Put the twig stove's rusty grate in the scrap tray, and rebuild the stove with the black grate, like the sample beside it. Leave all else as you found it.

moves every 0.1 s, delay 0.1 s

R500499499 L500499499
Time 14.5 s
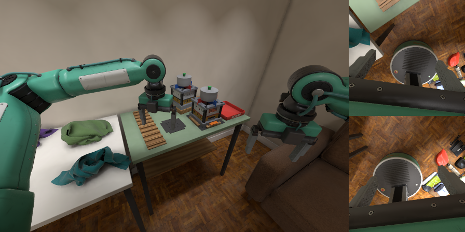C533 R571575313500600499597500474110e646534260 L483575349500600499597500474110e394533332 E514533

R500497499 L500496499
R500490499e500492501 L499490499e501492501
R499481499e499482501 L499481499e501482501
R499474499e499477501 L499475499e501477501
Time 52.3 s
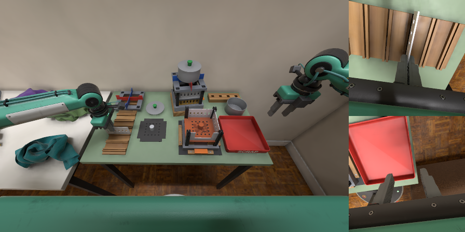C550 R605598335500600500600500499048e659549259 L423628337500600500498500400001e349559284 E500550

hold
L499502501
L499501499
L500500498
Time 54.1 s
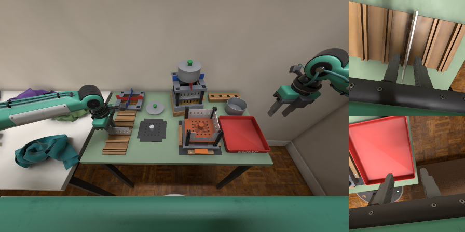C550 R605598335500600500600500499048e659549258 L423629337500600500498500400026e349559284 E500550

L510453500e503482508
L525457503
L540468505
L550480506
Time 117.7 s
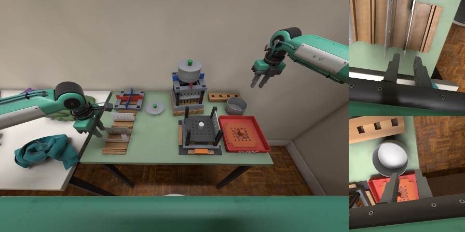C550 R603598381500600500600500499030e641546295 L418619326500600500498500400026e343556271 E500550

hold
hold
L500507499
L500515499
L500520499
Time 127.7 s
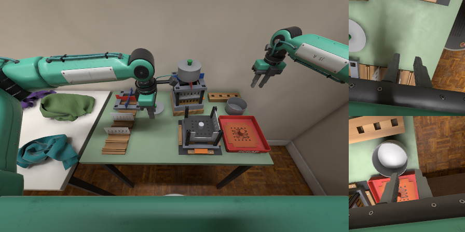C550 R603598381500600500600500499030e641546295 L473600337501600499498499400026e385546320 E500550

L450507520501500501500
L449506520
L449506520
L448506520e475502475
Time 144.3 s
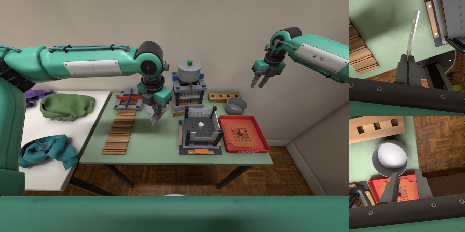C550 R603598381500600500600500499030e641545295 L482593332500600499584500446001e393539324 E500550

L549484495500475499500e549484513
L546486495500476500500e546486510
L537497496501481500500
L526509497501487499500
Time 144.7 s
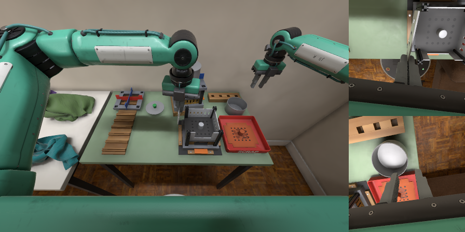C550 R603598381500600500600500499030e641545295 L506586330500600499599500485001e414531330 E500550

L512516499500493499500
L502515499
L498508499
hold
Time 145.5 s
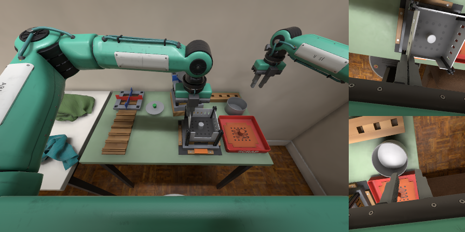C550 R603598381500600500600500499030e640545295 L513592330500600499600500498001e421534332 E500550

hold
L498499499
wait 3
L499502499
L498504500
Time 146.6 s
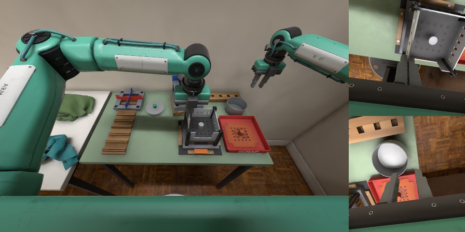C550 R603598381500600500600500499030e640545295 L513594330500600499600500498001e421536332 E500550

L499506499
hold
hold
hold
L499506499
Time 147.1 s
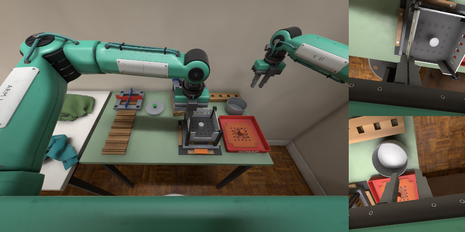C550 R603598381500600500600500499030e640545295 L513597330500600499600500498001e421537332 E500550

L499513500
L499520500
L499524499
L498524499e501513502
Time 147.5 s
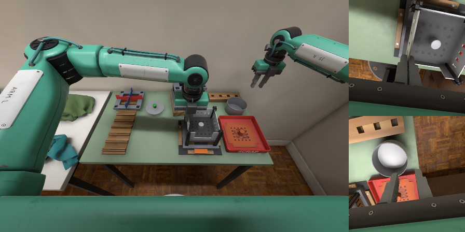C550 R603598381500600500600500499030e640545295 L513602330500600499600500498001e421540333 E500550

L499521499e501508501
L499514499e501508501
L499509499501500500525e501508501
L499503500e500502500
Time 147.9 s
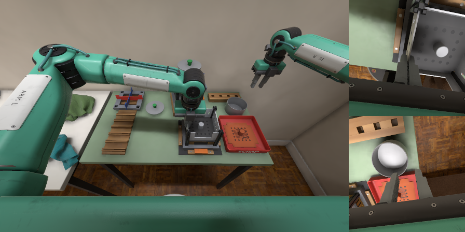C550 R603598381500600500600500499030e640545295 L513612330500600499600500498001e421545334 E500550

hold
hold
hold
hold
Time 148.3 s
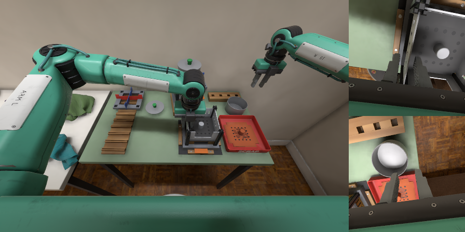C550 R603597381500600500600500499030e640545295 L513612330500600500600500498026e421544333 E500550

hold
L499490498
L499479499
L497467500
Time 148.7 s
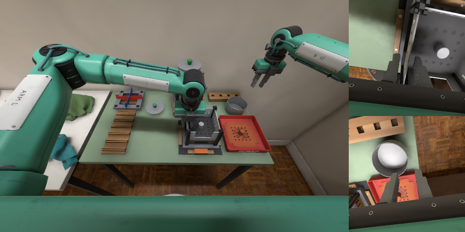C550 R603597381500600500600500499030e640545295 L513610330500600500600500498026e421543333 E500550

L492463503500500500526
L480474510
L467488518
L458499524e463503491
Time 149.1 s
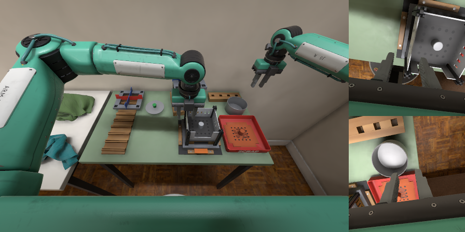C550 R603597381500600500600500499030e640545295 L509598333500600500600500498052e417537332 E500550

L454503526e461505489
L453505526e461505487
L452505527
L453505527
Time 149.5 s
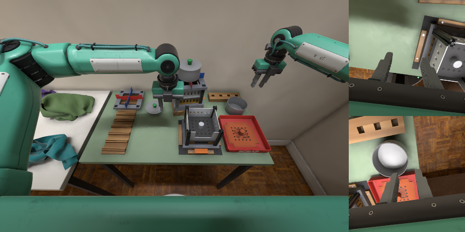C550 R603597381500600500600500499030e641545295 L491599343500600500600500498052e400539327 E500550

L453505527
L453505527500500500500
L452505527e474505485
L452505527e476504485
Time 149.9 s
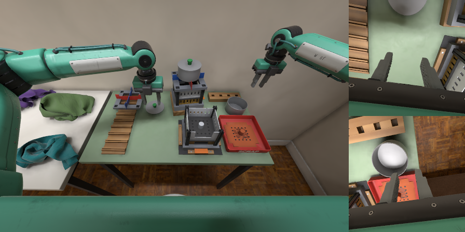C550 R603597381500600500600500499030e641545295 L471601355501600500600499498052e385542320 E500550

L453505527e479505486
L453506526e481507487
L453505527e485505489
L453505527
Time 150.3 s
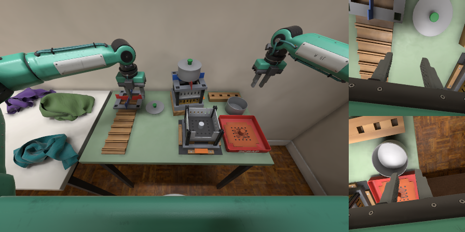C550 R603597381500600500600500499030e641545295 L451604367501600499600499498052e376544314 E500550

L453505527
L453505527
L454505526
L455509526e497504497
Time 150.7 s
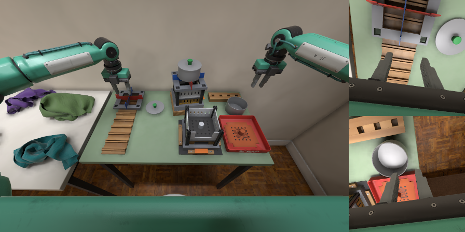C550 R603597381500600500600500499030e641545295 L431607379501600499600499498052e370547310 E500550

L458515524
L470525518
L480533511
L490529505
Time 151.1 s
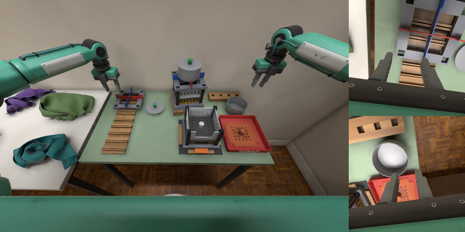C550 R603597381500600500600500499030e641545295 L414613389501600499600499498052e369549309 E500550

L497518501
L501508499
L501502499
hold
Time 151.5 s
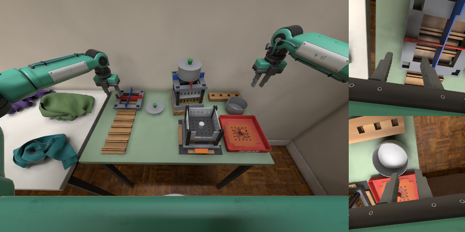C550 R603597381500600500600500499030e641545295 L412622391500600499600500498052e370554309 E500550

hold
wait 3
L501499499
hold
hold
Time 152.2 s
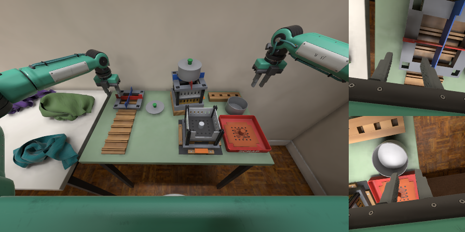C550 R603597381500600500600500499030e641545295 L412622391500600500600500498052e370554309 E500550

hold
L500507498
L501516498
L501523498e504508503
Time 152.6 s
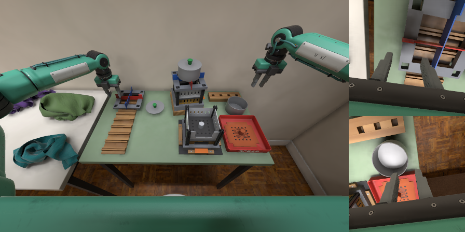C550 R603597381500600500600500499030e641545295 L412623391500600500600500498052e370554310 E500550

L501523499
L500520499
L500516499
L500508499
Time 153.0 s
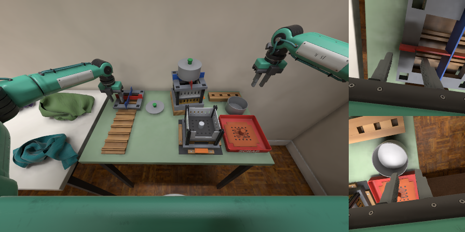C550 R603596381500600500600500499030e641545295 L413633390500600499600500498052e371558310 E500550

hold
hold
L500499499500500500460
L500499499500500500460
L500499499500500500460
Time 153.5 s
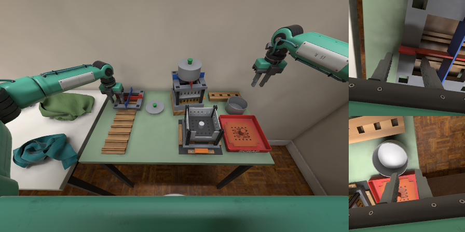C550 R603596381500600500600500499030e641545295 L413635390500600499600500498049e371559310 E500550

L500499499501500500473
hold
hold
R500507498 L500494499500500500500
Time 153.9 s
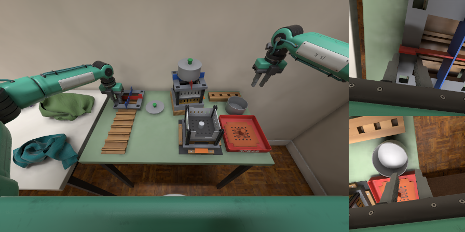C550 R603596381500600500600500499030e641545295 L413635390500600500600500498027e371559310 E500550

R500516498 L500488499
R500528497 L500479499
R500537497 L501472497
R500539497 L503466492e496485497
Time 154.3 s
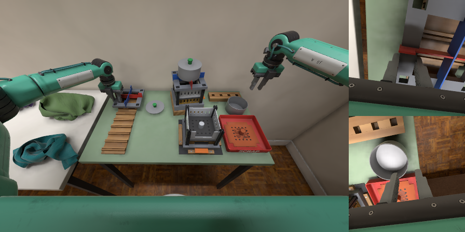C550 R603603380500600500600500499030e641547295 L413631390500600500600500498027e371557310 E500550

R500534497 L507466485e494485495
R500524497 L512470477e490487490
R500515498 L516476468e489491489
R500506499 L520480460e487492486
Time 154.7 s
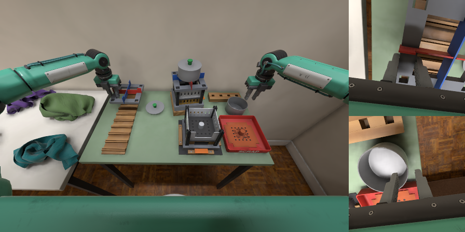C550 R603619379500600500600500499030e642553294 L416619385500600500600500498027e367552307 E500550

Re498501503 L524484454e489494488
L528485452e491496490
L531485453e495495494
L534486455e500494499
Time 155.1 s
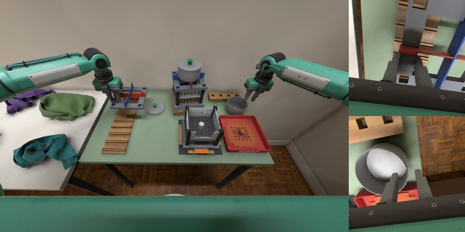C550 R603621379500600500600500499030e642553295 L426612367500600501600500498027e361549301 E500550

L537485457e503494503
L540484460e509492509
L542484462
L544484466
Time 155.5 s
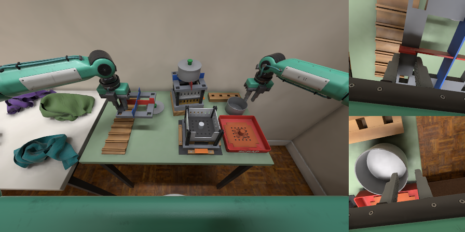C550 R603621380500600500600500499030e642553295 L441606349500600500600500498027e362545301 E500550

L547483469
L550483473e531488527
L551484477e538487529
L553484481e541487529
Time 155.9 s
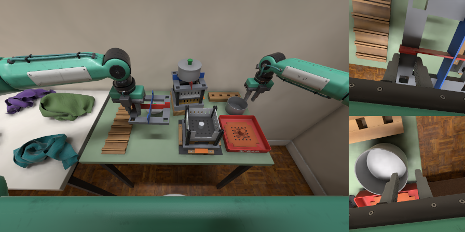C550 R603620380500600500600500499030e641553295 L458600337499600500600501498027e372541310 E500550

L553484484e546488528
L553484488e549489526
L553485491e550489523
L552486494e551488519
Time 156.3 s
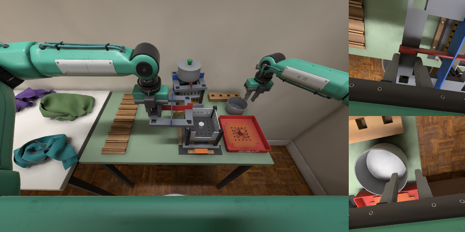C550 R603621379500600500600500499030e641553295 L483593330499600500600501498027e391535322 E500550

L548487496
L542492497
L535498498
R498498499 L527507499
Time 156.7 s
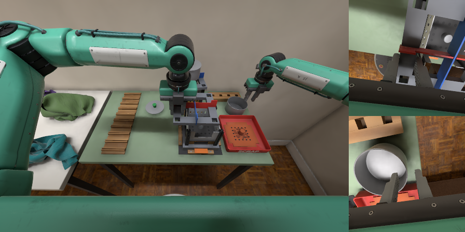C550 R603621379500600500600500499030e641553295 L503588328499600500600501498027e411530329 E500550

L519515499
L510520499
L504520499
L501514499
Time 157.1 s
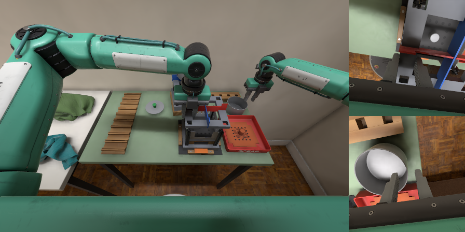C550 R603620379500600500600500499030e641553295 L512594328500600500600500498027e421534332 E500550

L500508499
L499503499
hold
hold
